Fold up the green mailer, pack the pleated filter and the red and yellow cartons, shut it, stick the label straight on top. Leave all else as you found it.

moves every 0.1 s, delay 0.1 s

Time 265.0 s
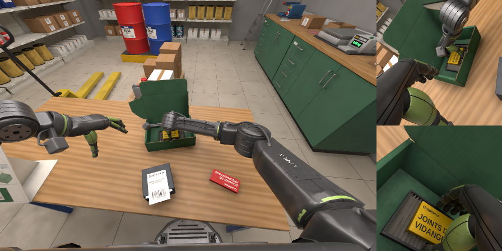C548 R480639363500600500484500599069t515505624i521589626m504589626r487589622l473588610e554579307 L437592314503600504445505417096t515512623i521395624m504394625r487394621l472395602e371552237 E499548

R510450500500498500500l499504499e515474508
R525461501500493500500e530481505
R540474502500488501500e545489501
R550482504501486501500e553492496
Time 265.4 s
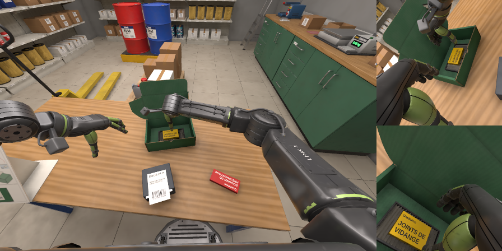C548 R485619364500600501479499598069t515505624i521589626m504589626r487590622l473590609e563570310 L437592314503600505445505417096t515512623i521395624m504394625r487394621l472395602e372552237 E499548

R553487504501485501500e556494490
R552489503501485501500e551494487
R552489504501485501500e548493484
R552488504501485501500
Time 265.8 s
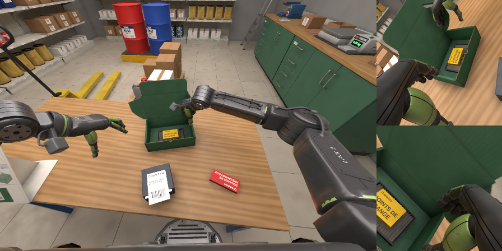C548 R506613365498600503458496591069t515505624i521589626m504589626r487590622l473591609e586567306 L437592314503600505445505417096t515512623i521395624m504394625r487394621l472395602e371552237 E499548

R552489504501486502500
R553489505501486502500l499500500
R553489504501485501500
R551489504501485501500
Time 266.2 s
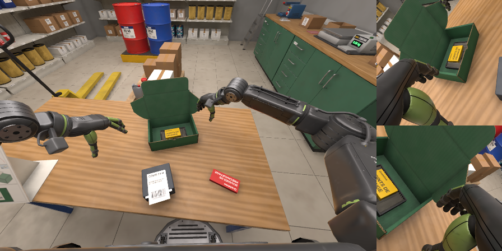C548 R528608368495600505440493579069t515505624i521589626m504589626r487590622l473591609e604564298 L437592314503600505445505417096t515512623i521395624m504394625r487394621l472395602e371552237 E499548

R552489504501485501500
R552489504501484501500
R548490503501485501500
R529494502501491501500
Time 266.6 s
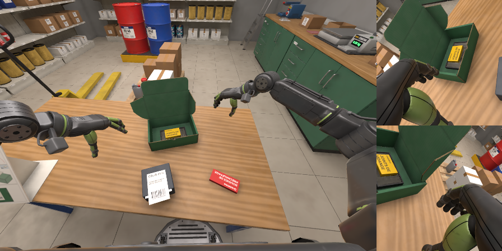C548 R551603370493600505423491564069t515505624i521589626m504589626r487590622l472591609e614563290 L437592314503600504445505417096t515512623i521395624m504394625r487394621l472395602e371552237 E499548

R511497500
hold
hold
R499499499
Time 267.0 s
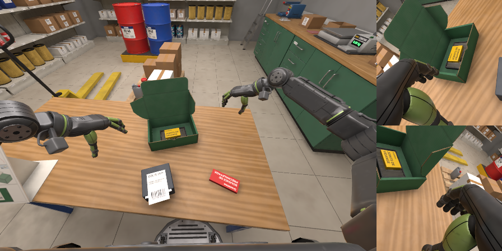C548 R558602370491599506419489557069t515505624i521589626m504589626r487590622l472591609e615564289 L437592314502600504445505417096t515512623i521395624m504394625r487394621l472395602e370552237 E499548

hold
hold
R499499499
hold
hold
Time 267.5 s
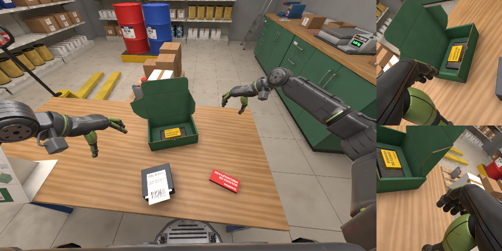C548 R558602371491599506419490557069t515505624i521589626m504589626r487590622l472591609e615564289 L437592314502600504445505417096t515512623i521395624m504394625r487394621l472395602e371552237 E499548

hold
hold
hold
Lr500499500
Li500499500
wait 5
L522502495t500492502i500505501m500506500r500506500l500508504
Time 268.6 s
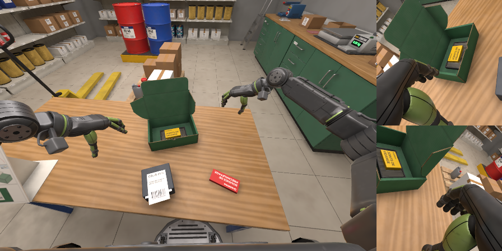C548 R558602371491599506419490557069t515505624i521589626m504589626r487590622l472591609e615564289 L437592314503600504445505417096t515512623i521395625m504394625r487393621l472395602e371552237 E499548

L543505492499499500500e508538540
R501500500e500497501 L553505492499498500500i500504500m500506500r500506500
L555504492i500499499m500506500r500506500
L554504493499499501500i500497498
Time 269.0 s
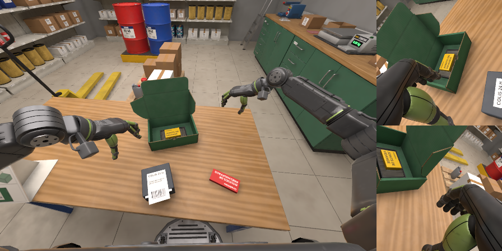C548 R558602371491599505419490557069t515505624i521589626m504589626r487590622l472591609e615563289 L452594312503600503446504416087t515505625i521404627m504400625r487399621l472403606e374564251 E499548

L542503495499499501500t500502500i500496498
L520500497t500505499
hold
Lt500498500i500493498m500501500
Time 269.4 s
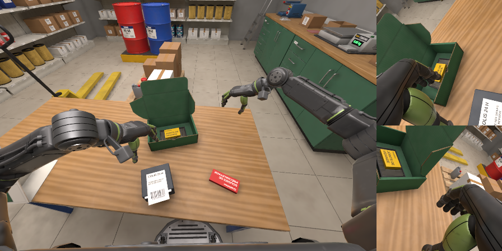C548 R558602370491599506419490557069t515505624i521589626m504589626r487590622l472591609e614563288 L468595310501600502447503415087t515507625i521405627m504404625r487404621l472403606e385576270 E499548

Li500495498m501500500
Lt500496500i501496498
Lt500498499m500499500
hold
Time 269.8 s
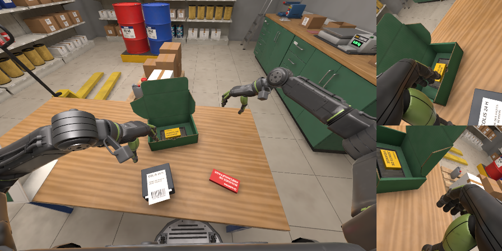C548 R558602371491599506419490557069t515505624i521589626m504589626r487590622l472591609e615563289 L468595310502600502447503415084t515503625i521404627m504405625r487404621l472403606e385576270 E499548

L499500499i500496498
L499500499i500496498
Lt500496501i500493498m500501500
Lt500490501i500497499m500503500
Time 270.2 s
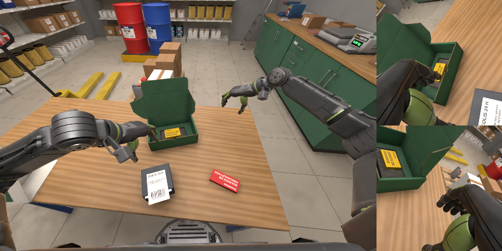C548 R558602371491599506419490557069t515505624i521589626m504589626r487590622l472591609e615563289 L468595310502600502447503415083t515502624i521405627m504404625r487404621l472403606e385576270 E499548

Lt500501500i500497498m500500501
L511503501i500498499
L529509503500499500500i500496498m500499500
L542513505500498500500t500502500i500496498
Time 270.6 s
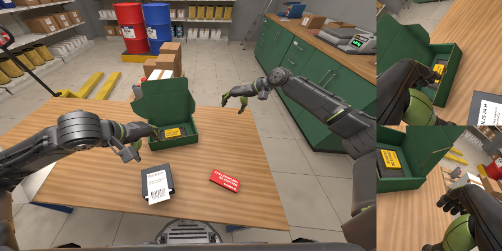C548 R558602371491599506419490557069t515505624i521589626m504589626r487590622l472591609e615563289 L471597311502600502447503415081t515501624i521405627m504404626r487404621l472403606e387577272 E499548

L546515506i500496498
L546515505500499500500i500494498
L546515502500498500500t501493501m500501500
R499498498 L545514499t501486501i500498499m500503500
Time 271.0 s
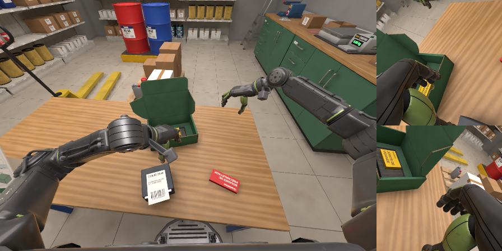C548 R558602370491599506419490557069t515505624i521589626m504589626r487590622l472591609e615563288 L491604313502600501449502414082t515502624i520404627m504405625r487404621l472403606e405586286 E499548

L545515497500499500500t501482501i500502501m500505500
L545515494500499500500
L545515491500498500500t499512499i501498498m500497500l501502501
L544515487i501495498
